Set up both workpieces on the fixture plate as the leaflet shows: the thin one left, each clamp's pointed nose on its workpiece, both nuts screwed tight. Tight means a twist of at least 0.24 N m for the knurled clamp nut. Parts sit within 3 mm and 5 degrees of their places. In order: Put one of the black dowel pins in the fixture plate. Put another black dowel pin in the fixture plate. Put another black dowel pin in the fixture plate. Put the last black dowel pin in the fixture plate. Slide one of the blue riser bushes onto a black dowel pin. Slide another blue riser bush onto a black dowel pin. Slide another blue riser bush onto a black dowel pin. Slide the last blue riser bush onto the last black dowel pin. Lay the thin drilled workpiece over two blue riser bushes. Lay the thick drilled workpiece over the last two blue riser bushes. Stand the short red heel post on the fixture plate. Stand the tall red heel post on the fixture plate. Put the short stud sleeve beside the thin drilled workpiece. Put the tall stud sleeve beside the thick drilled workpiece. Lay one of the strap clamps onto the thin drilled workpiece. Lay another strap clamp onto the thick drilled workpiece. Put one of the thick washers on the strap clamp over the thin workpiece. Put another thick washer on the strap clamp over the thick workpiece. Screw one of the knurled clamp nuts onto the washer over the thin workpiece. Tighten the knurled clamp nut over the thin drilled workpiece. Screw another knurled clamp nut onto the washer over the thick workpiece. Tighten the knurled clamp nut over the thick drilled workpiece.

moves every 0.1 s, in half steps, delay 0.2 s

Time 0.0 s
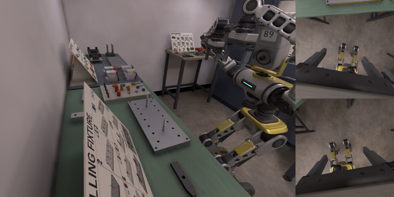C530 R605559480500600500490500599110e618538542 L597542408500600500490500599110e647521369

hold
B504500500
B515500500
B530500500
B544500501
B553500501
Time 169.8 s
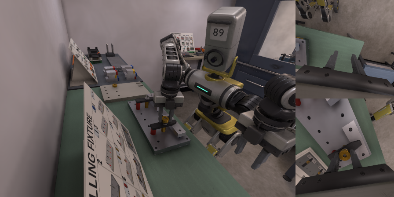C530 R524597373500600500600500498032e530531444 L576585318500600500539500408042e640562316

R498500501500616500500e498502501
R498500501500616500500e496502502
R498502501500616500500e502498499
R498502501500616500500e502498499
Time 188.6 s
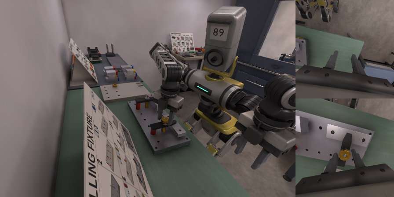C530 R524598373500600500583500444042e518541444 L576585318500600500539500408042e640562316

R500500500500384500500
R500500500500384500500
R500500500500382500500e492516498
R500500500500382500500
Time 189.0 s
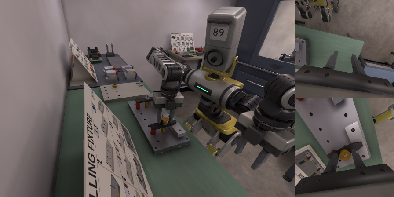C530 R524598373500600500596500528042e514547444 L576585318500600500539500408042e640562316

R500500500500384500500
R500500500500384500500
R500502500500384500500
R500502500500384500500
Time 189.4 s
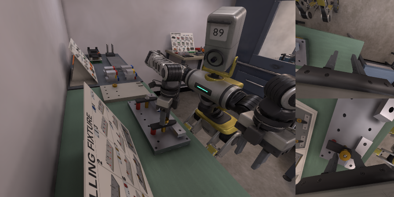C530 R524598373500600500538500592042e512551444 L576585318500600500539500408042e640562316

R500500500502384499500
R500500500502384499500e498510496
R500500500500384500500
R500500500498384501500
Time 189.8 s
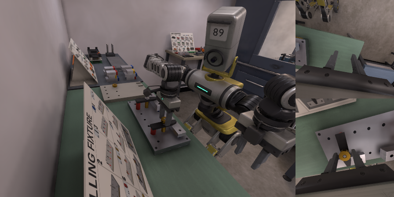C530 R524598373500600500453500588042e511555443 L576585318500600500539500408042e640562316

R500500500500410500500
R500500500500456500500
hold
hold
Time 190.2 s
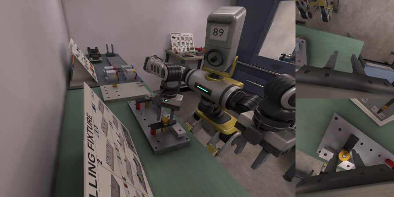C530 R524598373500600500406500534042e510558442 L576585318500600500539500408042e640562316

R500500500500500500475
hold
hold
hold
R498500501501508502500
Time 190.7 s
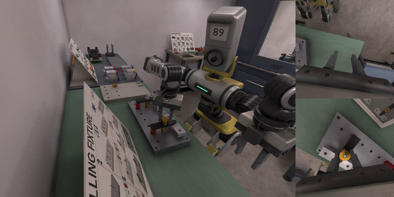C530 R525598373500600500405500532032e510558442 L576585318500600500539500408042e640562316

R498500501501548502500
R498500501500590500500
R498500501500608500500
R498500501500610500500
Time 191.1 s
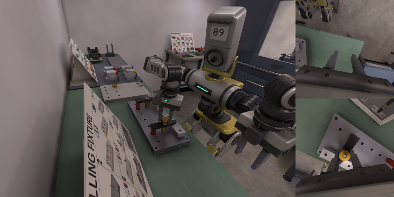C530 R524598373500600500411500546032e510558442 L576585318500600500539500408042e640562316

R498500501502610499500e508480502
R498500501502610499500
R500500500500610500500
R500500500501612502500
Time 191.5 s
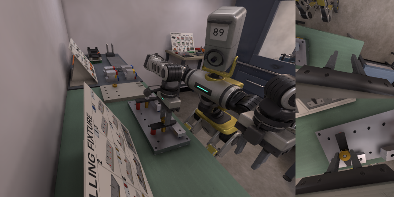C530 R524598373500600500474500596032e511554443 L576585318500600500539500408042e640562316

R500500500500612500500
R500500500500610500500
R499500498500610500500
R499500498500610500500e513476502
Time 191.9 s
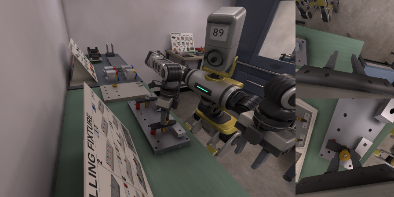C530 R524598373500600500555500584032e512551444 L576585318500600500539500408042e640562316

R499500498500610500500
R499500498500610500500
R499500498500612500500
R497500499500612500500
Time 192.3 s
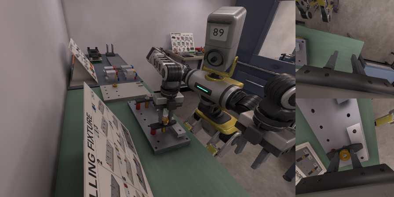C530 R524598373500600500599500516032e514546444 L576585318500600500539500408042e640562316

R497500499500610500500
R497500499500610500500e521476500
R497500499500610500500
R497500499500610500500
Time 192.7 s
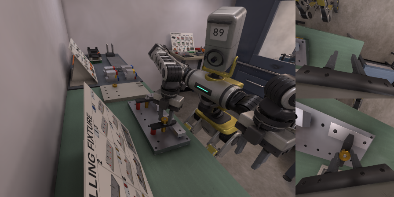C530 R525598373500600500578500437032e517542445 L576585318500600500539500408042e640562316

R497500499500612500500
R497500499500612500500
R497500499500610500500
R497500499500610500500
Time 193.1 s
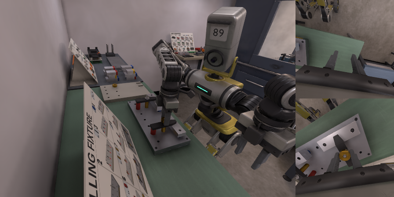C530 R525598373500600500505500400032e522537445 L576585318500600500539500408042e640562316

R497500499500610500500e531474495
R497500499500604500500
R498500501501564502500
R498500501501522502500
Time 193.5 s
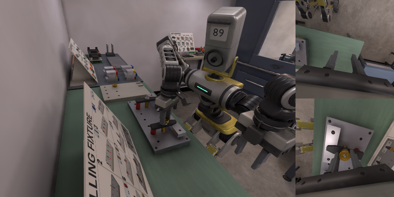C530 R525598373500600500429500429032e527533444 L576585318500600500539500408042e640562316

hold
hold
R498500501500534500500
R498500501500562500500
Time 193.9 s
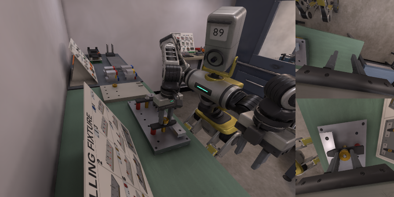C530 R525598373500600500412500453032e530531444 L576585318500600500539500408042e640562316

R498500501501546502500
hold
hold
hold
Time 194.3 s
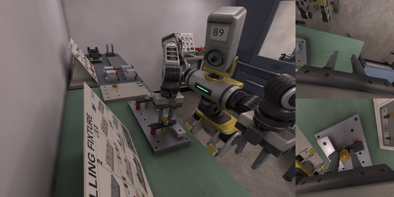C530 R525598373500600500402500480032e532529443 L576585318500600500539500408042e640562316

R498500501500500500514
R498500501500500500510
hold
hold
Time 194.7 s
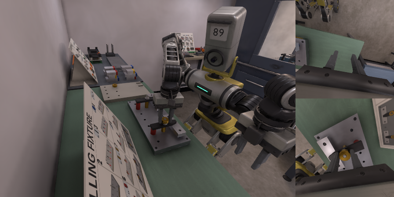C530 R524598373500600500402500481046e532529443 L576585318500600500539500408042e640562316

R500500500501474502500
R500500500501426502500
R500500500500394500500
R500500500500384500500
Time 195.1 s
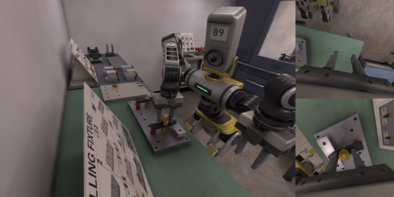C530 R524598373500600500403500474042e531530443 L576585318500600500539500408042e640562316

R500500500500384500500
R500500500500384500500
R500500500500384500500
R500500500500384500500
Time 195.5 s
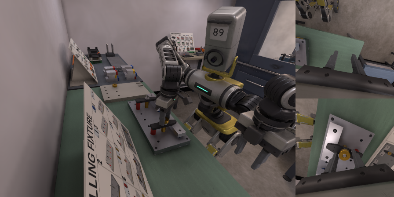C530 R524598373500600500455500411042e524534445 L576585318500600500539500408042e640562316

R500500500500384500500
R500500500500384500500e486518499
R500500500500384500500
R500500500500384500500
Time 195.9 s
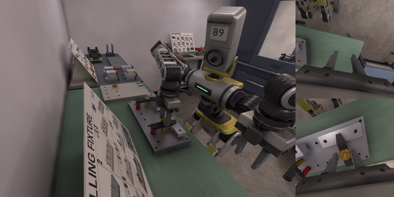C530 R524598373500600500541500409042e519540445 L576585318500600500539500408042e640562316

R500502500500384500500
R500502500500384500500
R500500500500382500500
R500500500500382500500
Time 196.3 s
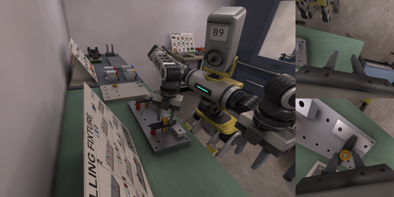C530 R524598373500600500596500474042e515545445 L576585318500600500539500408042e640562316

R500500500500384500500
R500500500500384500500e494514497
R500500500500384500500
R500500500500384500500
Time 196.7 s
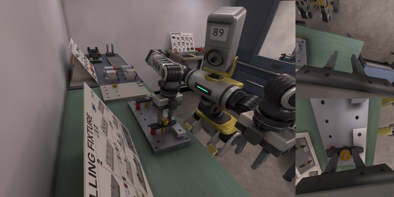C530 R524598373500600500581500558042e513550444 L576585318500600500539500408042e640562316

R500500500500384500500
R500500500500384500500
R500500500500384500500
R500502500500382500500
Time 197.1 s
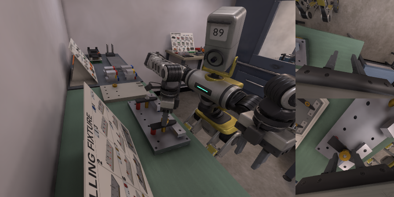C530 R524598373500600500506500600042e511554443 L576585318500600500539500408042e640562316

R500500500500382500500
R502500499500384500500e500508496
R500500500500410500500
R500500500500458500500
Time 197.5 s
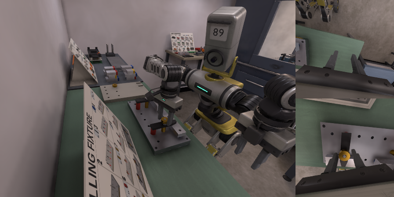C530 R524598373500600500426500568042e510558442 L576585318500600500539500408042e640562316

R500500500500490500500
hold
hold
hold
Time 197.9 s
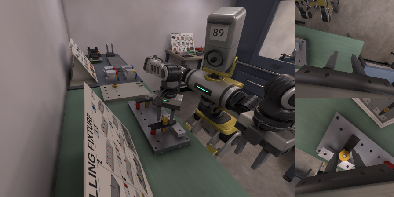C530 R524598373500600500406500533042e510558442 L576585318500600500539500408042e640562316

R500500500500500500475
hold
hold
hold
R498500501501508502500
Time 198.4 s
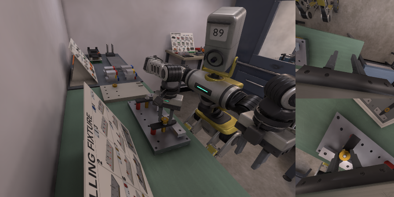C530 R524598373500600500405500533032e510558442 L576585318500600500539500408042e640562316

R498500501501544502500
R498500501501582502500
R498500501501598502500
R498500501500600500500
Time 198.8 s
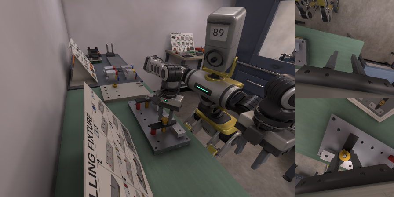C530 R524598373500600500415500553032e510558442 L576585318500600500539500408042e640562316

R498500501500600500500
R498500501502602499500
R498500501502602499500e508478502
R498500501500602500500
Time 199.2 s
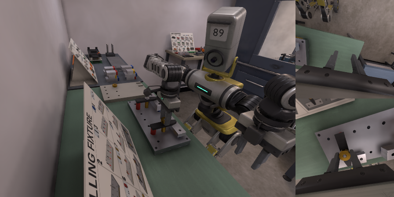C530 R524598373500600500475500597032e510556443 L576585318500600500539500408042e640562316

R498500501501602502500
R500500500500602500500
R499500498500602500500
R499500498500600500500
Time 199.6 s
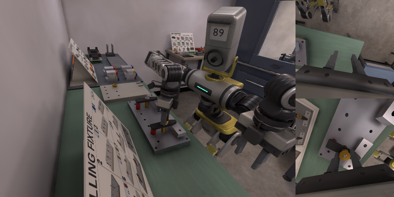C530 R524598373500600500550500587032e512551444 L576585318500600500539500408042e640562316

R497500499500590500500
R497500499502578499500
R497500499500560500500
R499500498500544500500
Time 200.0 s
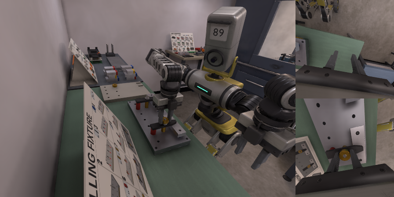C530 R524598373500600500594500534032e513549444 L576585318500600500539500408042e640562316

R497500499500526500500
hold
hold
R497500499500504500514
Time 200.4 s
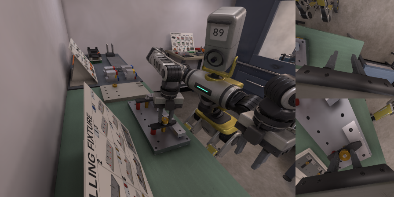C530 R524598373500600500600500509032e514547444 L576585318500600500539500408042e640562316

R497500499500504500509
hold
R502500499
R502496499
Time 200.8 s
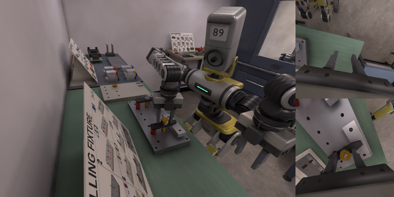C530 R524598373500600500600500507041e514547444 L576585318500600500539500408042e640562316

R502474499
R497452506500498500500
R478454535500490500500
R453468566500482500505e471482565
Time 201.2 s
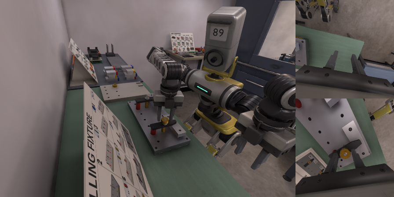C530 R524595373500600500600500507041e515546444 L576585318500600500539500408042e640562316

R442484583500478500500
R440494588500476500500
R439498589500474500500
R438500587502476499500
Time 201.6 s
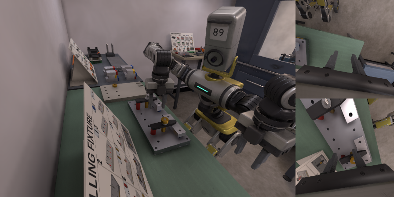C530 R514589387500600500598500521046e510543456 L576585318500600500539500408042e640562316

R439500586502476499500
R440500588500476500500
R440500588501476502500e490516580
R439500586503476501500e496514574
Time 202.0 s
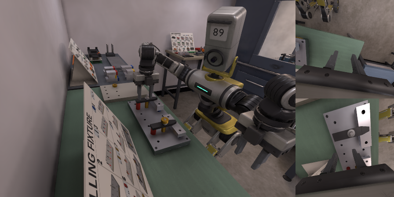C530 R500589407500600500592500539046e502547475 L576585318500600500539500408042e640562316

R439498586502476499500
R440500588500476500500
R439500586500476500500
R439500586500476500500
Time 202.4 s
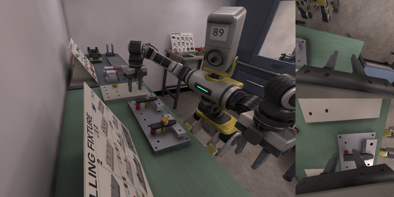C530 R487588426500600500583500555046e501551493 L576585318500600500539500408042e640562316

R438500587503476501500
R439500589503476501500e512514548
R439500586500476500500e517504545
R440500588500476500500e519498540
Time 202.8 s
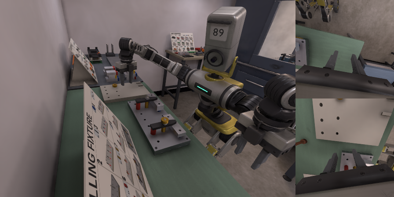C530 R473588445500600500572500570046e501556506 L576585318500600500539500408042e640562316

R439500586501476502500
R439502586501476502500
R442512583500476500500
R447524576500480500500
